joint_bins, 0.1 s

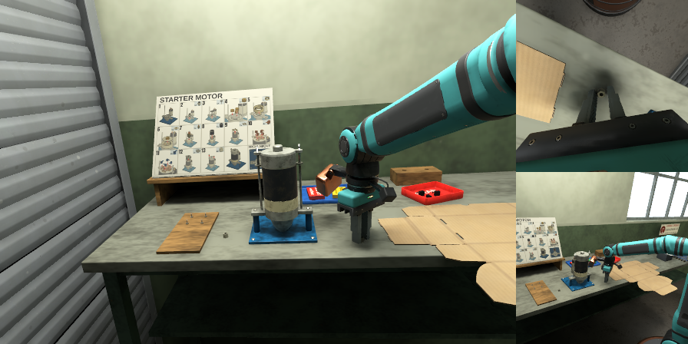R joints 11 -2 116 0 67 -21, 594 -107 15, 0 0 -100, -18 98 0, 20. Camera 61 352 385, 90 -35 -28, -38 -92 -8

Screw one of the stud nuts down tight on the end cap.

128 128 128 128 128 128 1
